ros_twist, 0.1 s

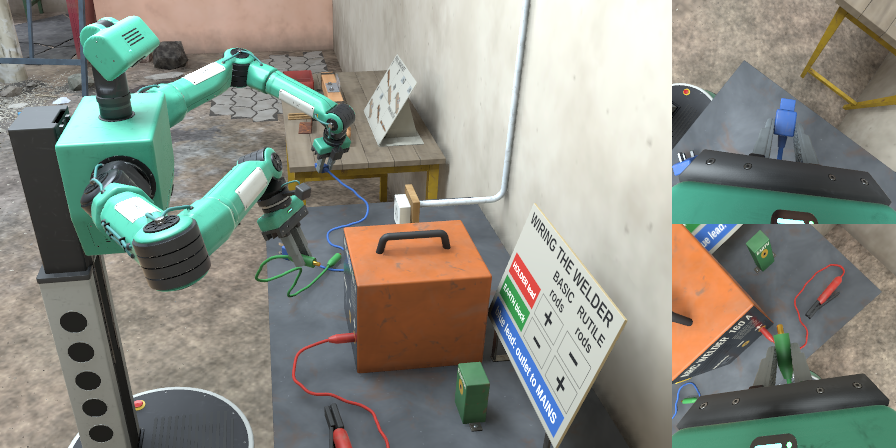R 442 -319 323, 36 -24 -90, -56 -83 -1, 21. L 573 423 185, -20 38 -91, 90 43 -1, 27. Base. Camera 363 -1540 1089, 11 87 -49, 99 -13 -1

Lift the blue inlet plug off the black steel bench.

right_twist: {linear: {x: 0.000, y: 0.000, z: 0.000}, angular: {x: 0.00, y: 0.00, z: 0.00}}
right_gripper: {position: 0.000}
left_twist: {linear: {x: 0.008, y: 0.066, z: 0.000}, angular: {x: 0.00, y: 0.00, z: 0.00}}
left_gripper: {position: 0.000}
cmd_vel: {linear: {x: -0.011, y: -0.068}, angular: {z: 0.01}}
